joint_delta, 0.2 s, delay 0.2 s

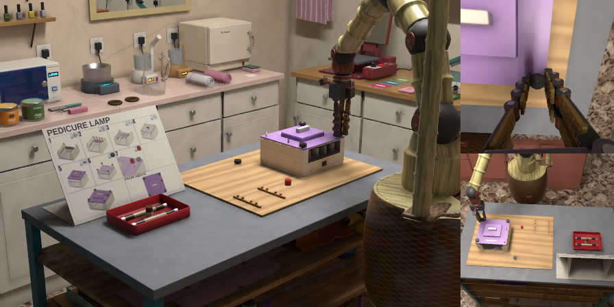R joints 35 21 29 81 0 49 147, 543 -358 138, 0 0 -100, -3 -100 0, 25. Torso joints 264. Base. Camera -692 1731 844, 61 -73 -31, -77 -64 0

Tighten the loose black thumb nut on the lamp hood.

R500500500500501500541491 B500500500
